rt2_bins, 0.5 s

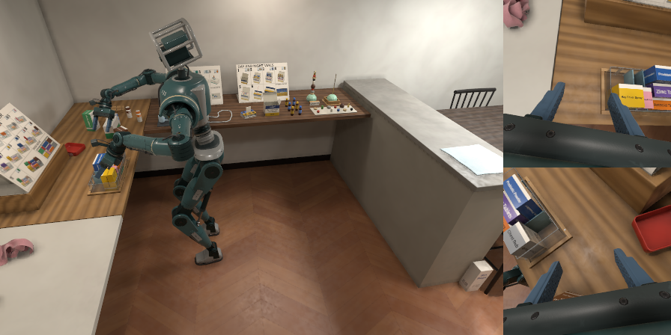R 536 -153 946, 27 55 -79, 90 -44 0, 79. L 411 349 993, 63 -9 -77, -14 -99 0, 66. Base. Camera -55 1516 1776, -15 -80 -58, -98 17 1

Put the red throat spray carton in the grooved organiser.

0 141 34 128 125 129 79 71 128 128 128 128 128 128 102 128 128 128
